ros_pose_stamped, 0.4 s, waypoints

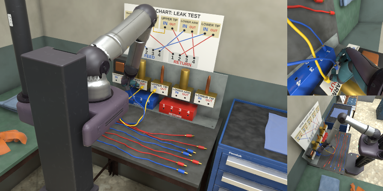R 671 158 125, 69 -24 -68, 3 95 -31, 16, tips 17 25 108, 17 68 108, 6 42 73, -10 40 65, -22 40 57. Base. Camera -554 -469 802, 80 36 -47, 44 -90 5
pose: {position: {x: 0.6708, y: 0.1576, z: 0.1246}, orientation: {x: -0.045, y: 0.916, z: -0.149, w: 0.371}}
gripper: {position: 0.0157}
thumb: {thumb_x: 0.0166, thumb_y: 0.0246, thumb_z: 0.1080}
index: {index_x: 0.0171, index_y: 0.0682, index_z: 0.1076}
middle: {middle_x: 0.0065, middle_y: 0.0424, middle_z: 0.0730}
ring: {ring_x: -0.0098, ring_y: 0.0402, ring_z: 0.0651}
little: {little_x: -0.0218, little_y: 0.0396, little_z: 0.0573}
base: {forward: 0.0000, left: 0.0000, turn_left: 0.000}

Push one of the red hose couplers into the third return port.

pose: {position: {x: 0.6242, y: 0.1050, z: 0.1627}, orientation: {x: 0.050, y: 0.919, z: -0.153, w: 0.360}}
gripper: {position: 0.0145}
thumb: {thumb_x: 0.0170, thumb_y: 0.0257, thumb_z: 0.1059}
index: {index_x: 0.0167, index_y: 0.0685, index_z: 0.1074}
middle: {middle_x: 0.0066, middle_y: 0.0434, middle_z: 0.0744}
ring: {ring_x: -0.0098, ring_y: 0.0402, ring_z: 0.0661}
little: {little_x: -0.0218, little_y: 0.0396, little_z: 0.0593}
base: {forward: -0.0001, left: 0.0000, turn_left: 0.000}
